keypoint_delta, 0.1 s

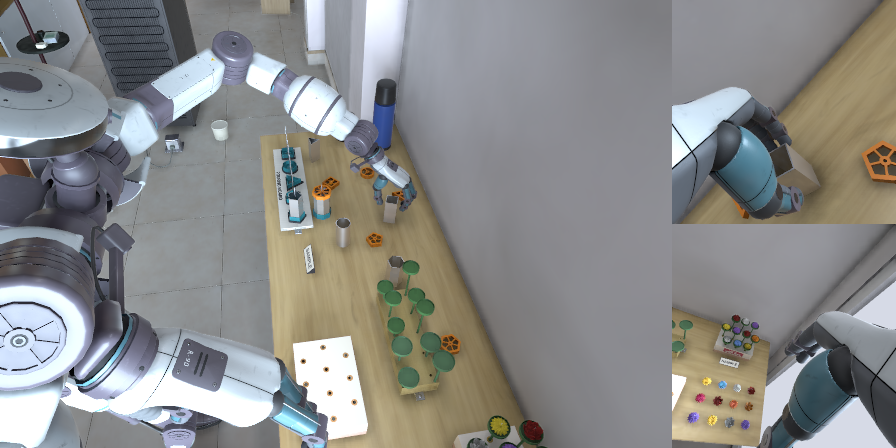R -94 485 177, 0 100 0, 99 0 -12, 119, tips 21 -14 152, 30 130 154, 6 130 155. L 188 1009 1066, 0 100 0, -97 0 23, 55, tips 22 -20 153, 33 -95 155, 9 -96 154. Base. Camera 1931, 0 72 69, 100 0 0

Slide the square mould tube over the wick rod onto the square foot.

R500500500t500500500 L500502500508500498492500502t500494500i500505500m500505500 B500500500
